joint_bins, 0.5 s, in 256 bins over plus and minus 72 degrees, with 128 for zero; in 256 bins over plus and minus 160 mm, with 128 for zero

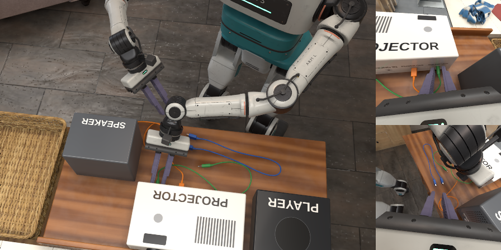R joints 57 47 -51 102 -89 77 -35, 485 -116 127, 9 58 -81, 99 -16 0, 23. L joints 74 -4 -88 53 -145 72 97, 685 -12 49, 64 13 -76, 42 -88 21, 23. Torso joints 344. Base. Camera 962 290 1258, -37 -24 -90, -54 84 -1

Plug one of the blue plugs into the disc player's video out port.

134 118 125 112 128 134 117 47 133 138 126 154 131 144 135 45 128 128 128 128
